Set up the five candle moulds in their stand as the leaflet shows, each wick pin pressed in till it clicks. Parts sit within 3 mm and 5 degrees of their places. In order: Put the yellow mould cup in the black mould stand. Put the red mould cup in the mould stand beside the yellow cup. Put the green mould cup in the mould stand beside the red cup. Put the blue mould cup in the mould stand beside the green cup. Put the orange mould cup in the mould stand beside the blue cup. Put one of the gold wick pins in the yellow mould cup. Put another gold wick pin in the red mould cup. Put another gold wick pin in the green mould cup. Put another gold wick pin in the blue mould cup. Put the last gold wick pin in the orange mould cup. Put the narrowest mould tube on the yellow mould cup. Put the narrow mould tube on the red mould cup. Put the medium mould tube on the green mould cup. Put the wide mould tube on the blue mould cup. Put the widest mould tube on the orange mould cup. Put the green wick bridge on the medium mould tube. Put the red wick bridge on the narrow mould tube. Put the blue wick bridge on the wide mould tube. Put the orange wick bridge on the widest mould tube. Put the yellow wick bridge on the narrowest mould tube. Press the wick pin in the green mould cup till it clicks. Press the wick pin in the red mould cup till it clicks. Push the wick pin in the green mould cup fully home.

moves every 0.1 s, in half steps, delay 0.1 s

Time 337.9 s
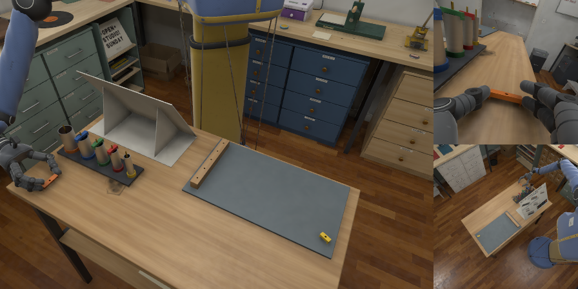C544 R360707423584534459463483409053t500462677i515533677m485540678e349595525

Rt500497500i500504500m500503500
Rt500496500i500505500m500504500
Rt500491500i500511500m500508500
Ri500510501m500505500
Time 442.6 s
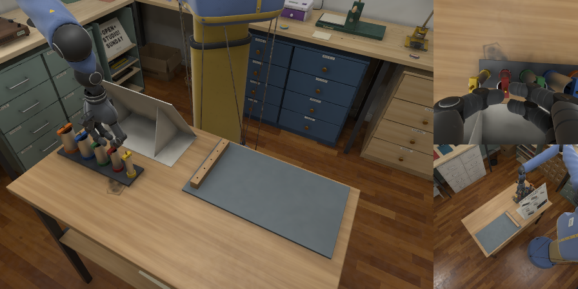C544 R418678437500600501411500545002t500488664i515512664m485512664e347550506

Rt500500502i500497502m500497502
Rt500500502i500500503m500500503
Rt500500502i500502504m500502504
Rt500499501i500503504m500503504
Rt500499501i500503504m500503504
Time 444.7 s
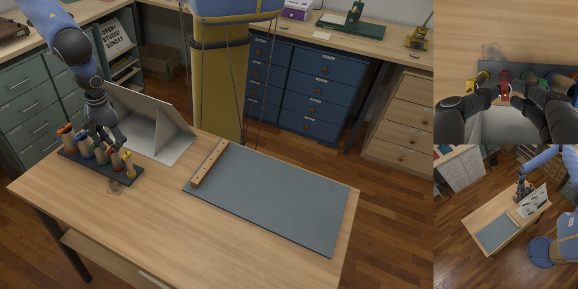C544 R418680437500600501411500545019t500478677i515518678m485518678e347550506

hold
hold
Rt500504500i500498500m500498500
hold
hold
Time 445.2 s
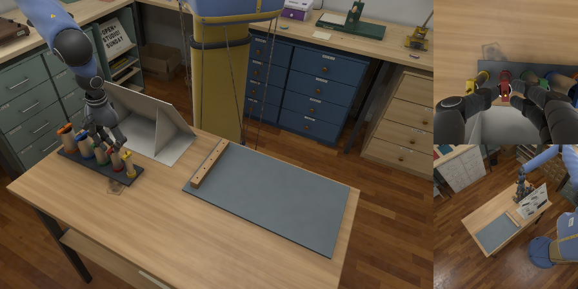C544 R418681437500600500411500545016t500479677i515518678m485518678e347550505

hold
Rt500501500
hold
hold
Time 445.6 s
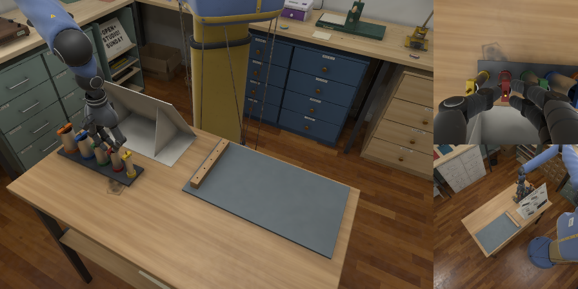C544 R418681437500600501411500545013t500482677i515517678m485517678e347550505

hold
hold
Rt500496500i500504500m500504500
hold
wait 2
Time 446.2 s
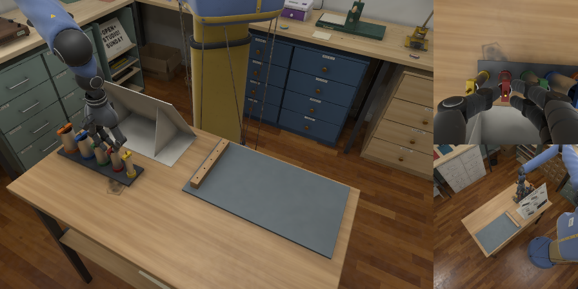C544 R418681437500600501411500545017t500479677i515519678m485519678e347550505

hold
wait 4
R501486504
R501472504
R502460502
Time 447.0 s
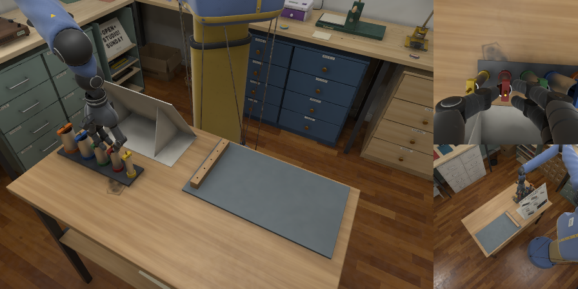C544 R418680437500600500411500545020t500478677i515520678m485520678e347550506

R497454504
R488464511
R478480515
R456490524
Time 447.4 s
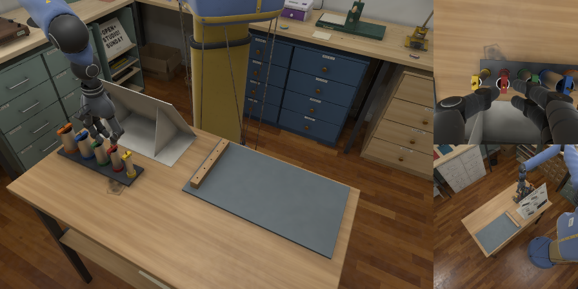C544 R416672438500600500411500545020t500478677i515520678m485520678e345549510

R439496534
R443502532
R458506524
R478514513
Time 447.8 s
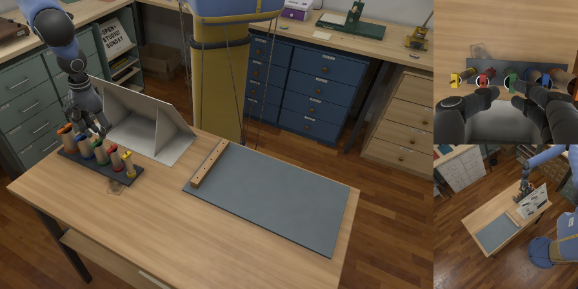C544 R405671443500600500411500545020t500478677i515520678m485520678e340547521

R493524507
R499526504
R502520502
R502512502
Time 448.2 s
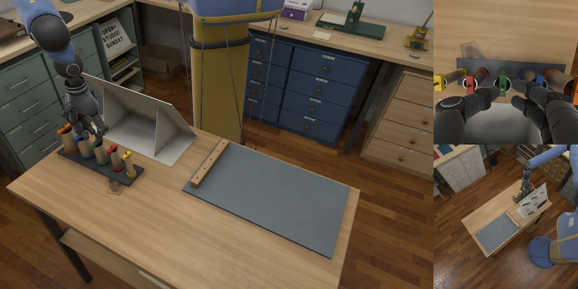C544 R402677445500600501411500545020t500478677i515521678m485520678e340547522

R501504504
R501500504
hold
hold
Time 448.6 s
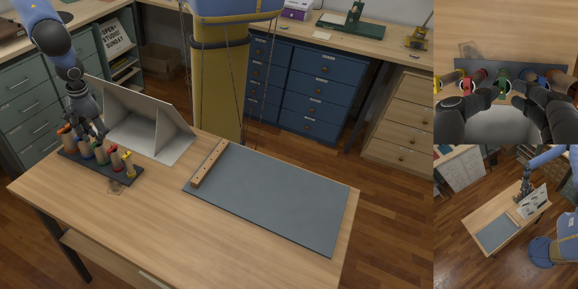C544 R402679445500600501411500545020t500478677i515521678m485520678e340548522

hold
hold
R499496504
hold
R499496504
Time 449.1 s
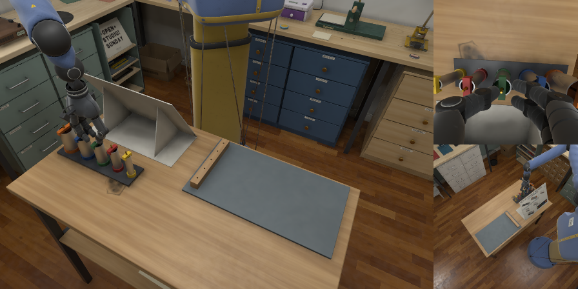C544 R401679445500600501411500545020t500478677i515521678m485521678e340548522

R499496504
hold
hold
R499498504
R497498506
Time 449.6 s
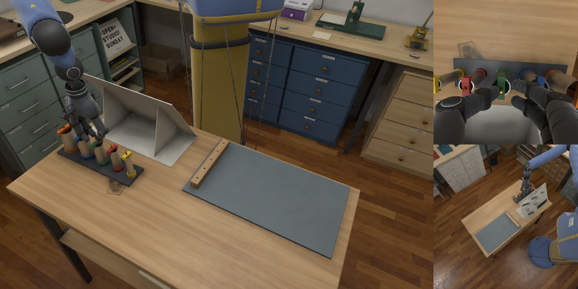C544 R401679445500600501411500545020t500478677i515521678m485521678e340548522

R497496504
hold
hold
hold
hold
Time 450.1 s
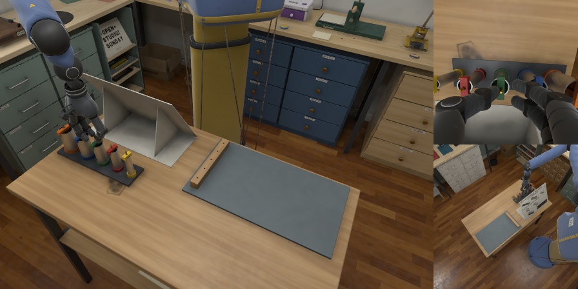C544 R400679446500600501411500545020t500478677i515521678m485520678e340547523

R506496501
R508496499
R510498499
R510498499
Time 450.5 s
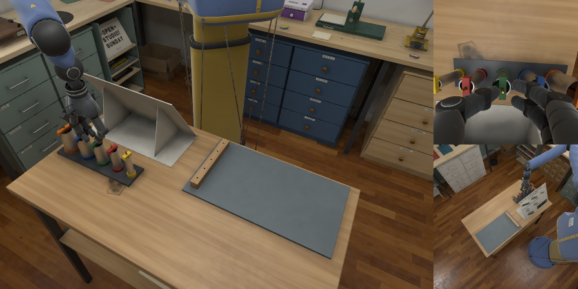C544 R401679445500600501411500545020t500478677i515521678m485520678e340548522

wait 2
R502496502
hold
R502496502498504500500
R503496505498516500500
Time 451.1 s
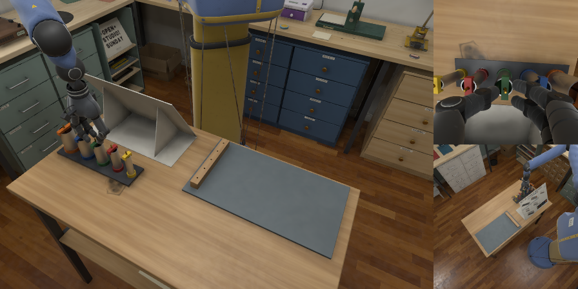C544 R402679445500600501411500545020t500478677i515521678m485521678e340548521

R505494509500530500500
R507494509500538500500
R507496507500540500500
R507496505500542500500
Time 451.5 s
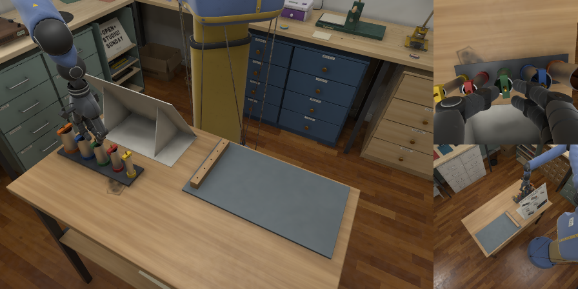C544 R403678446500600500422500562020t500478677i515521678m485520678e340548522

R508498503500540500500
R506498503500524500500
hold
hold
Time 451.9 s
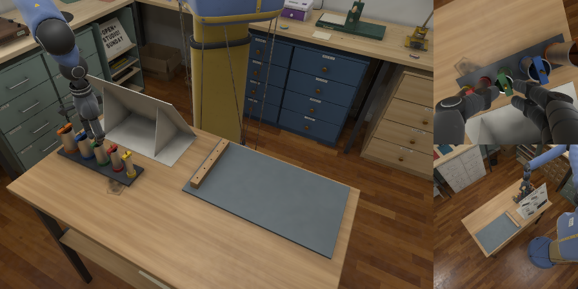C544 R404679446500600500441500581020t500478677i515521678m485521678e340548521

Rt500506500i500494500m500508500
hold
hold
hold
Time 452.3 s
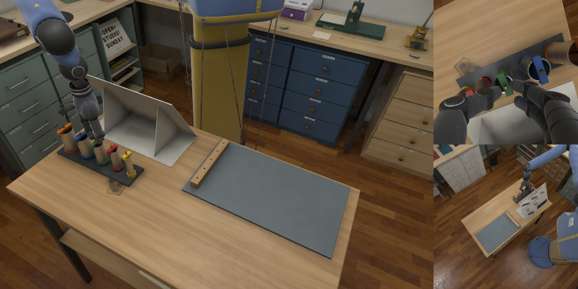C544 R404678446500600500441500581016t500483677i515516678m485527678e340548521

hold
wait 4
R502500502
R502502502
hold
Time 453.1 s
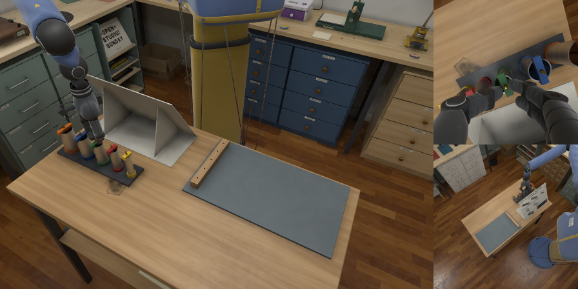C544 R404679446500600500441500581015t500484677i515515678m485528678e340548521

hold
hold
R500496502
hold
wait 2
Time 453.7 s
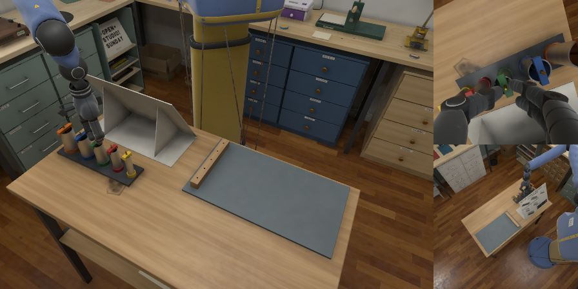C544 R404679446500600500441500581015t500484677i515515678m485528678e340548521

Rt500504500i500496500
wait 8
Rt500502499i500497499
hold
Rt500502499i500498499
Rt500503499i500498498
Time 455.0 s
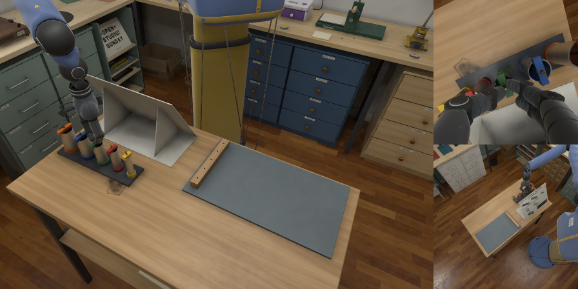C544 R404679446500600500441500581008t500489676i515510678m485528678e340548521

Rt500504499i500497497
Rt500505499i500496497
Rt500505498i500495497
Ri500494497
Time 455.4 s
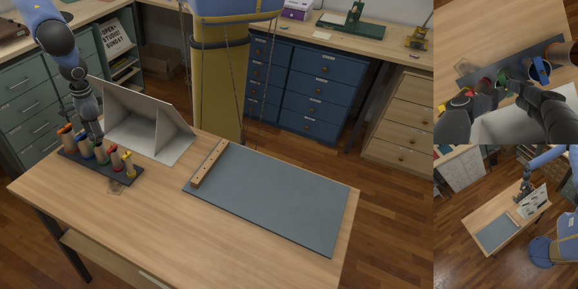C544 R404679446500600500441500581006t500491676i515510676m485528678e340548521

Rt500503498i500492498
hold
hold
R504496501
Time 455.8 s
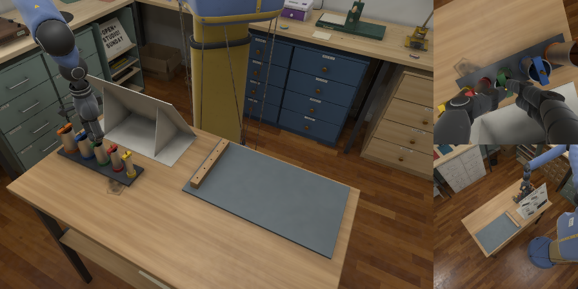C544 R404679446500600500441500581006t500490676i515509677m485528678e340548521

R506496499
R508496499
R508496499
Rt500501500i500500499
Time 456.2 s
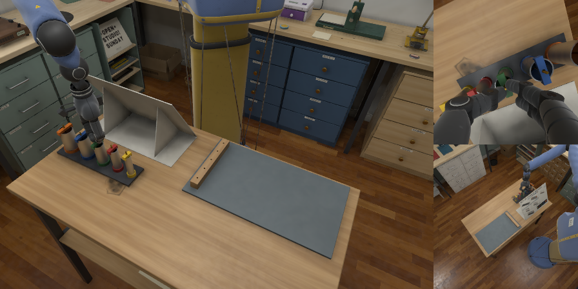C544 R405679445500600500441500581006t500490676i515509677m485528678e340548520

hold
Ri500499498
Ri500497498
Ri500496498
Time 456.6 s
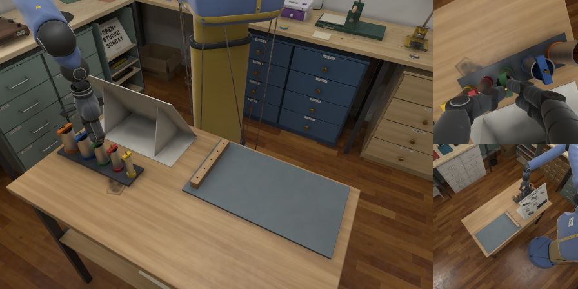C544 R405679445500600500441500581007t500490676i515510676m485528678e341548520

R502494502t500502499i500495499
R502492502i500494499
R502492502t500501499i500493500
R502492502i500493499
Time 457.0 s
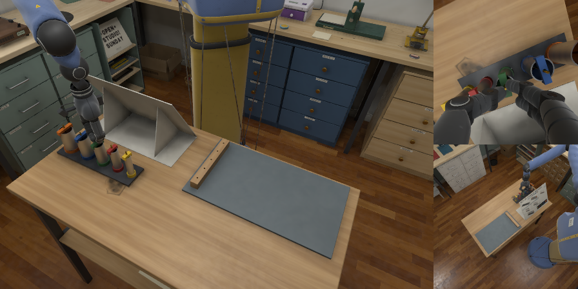C544 R405679445500600500441500581007t500489676i515509677m485528678e341548520

hold
hold
hold
Rt500493500i500511502
Rt500489500i500512503
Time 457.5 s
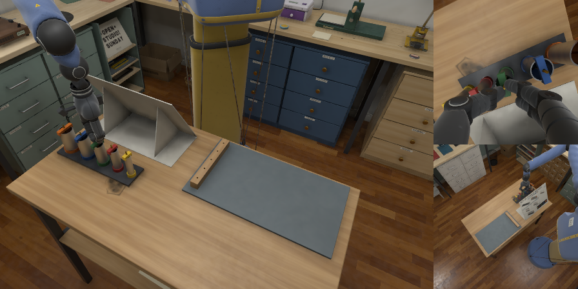C544 R405678445500600500441500581007t500488676i515507678m485528678e340548520

Rt500489499i500513502
Rt500498500i500504500
Rt500504500i500498499
Rt500506501i500496499
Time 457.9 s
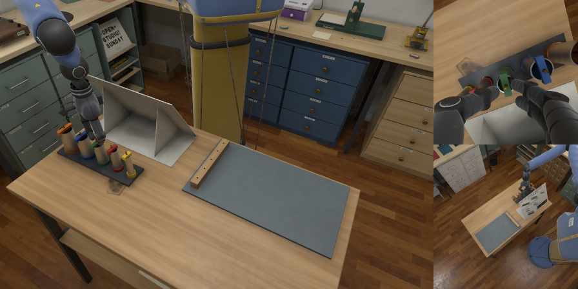C544 R405678445500600500441500581024t500478676i515519680m485528678e340548520

Ri500497499
hold
Rt500501500
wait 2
R502498502500512500500
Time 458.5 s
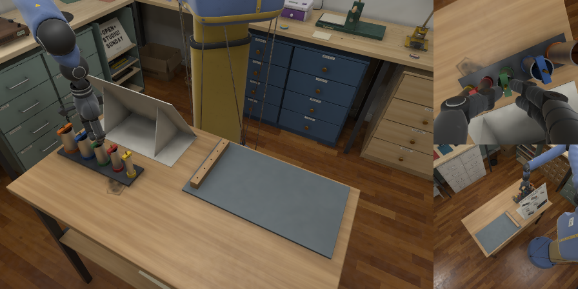C544 R405678445500600500441500581016t500484677i515515678m485528678e340548520

R504498501500524500500
R504500501500526500500
R504502501500524500500
R504500501500516500500
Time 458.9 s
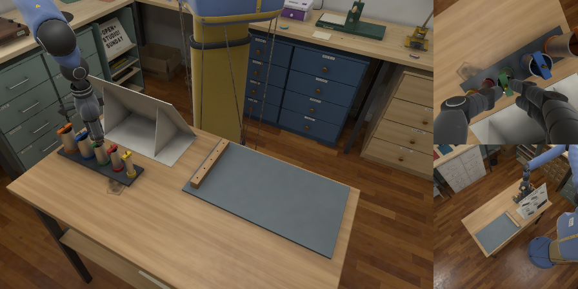C544 R405679445500600500453500588016t500484677i515515678m485528678e341548519

hold
hold
hold
R499498504
hold
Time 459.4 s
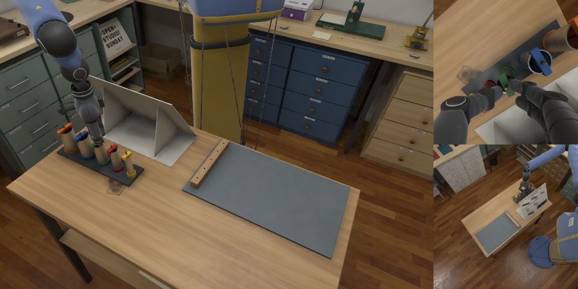C544 R406679444500600500459500591016t500484677i515515678m485528678e341548519

hold
hold
Rt500504500i500496500
hold
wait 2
